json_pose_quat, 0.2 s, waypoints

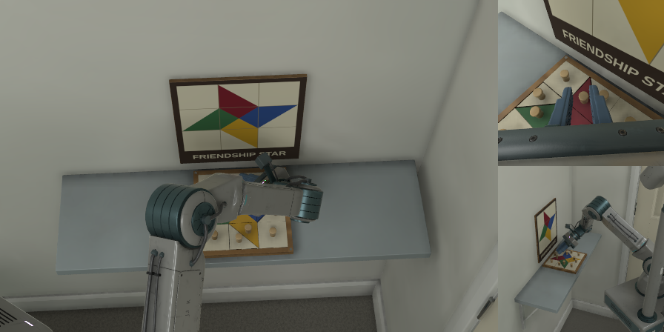R 596 261 65, 8 79 -61, 99 -10 0, 22. Camera -99 -293 1641, 41 31 -86, 61 -79 0
{"arm": {"position": [0.596, 0.261, 0.065], "rotation": [0.295, -0.667, -0.602, -0.325], "gripper": 0.022}}

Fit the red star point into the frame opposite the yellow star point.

{"arm": {"position": [0.579, 0.222, 0.097], "rotation": [0.287, -0.680, -0.590, -0.327], "gripper": 0.055}}
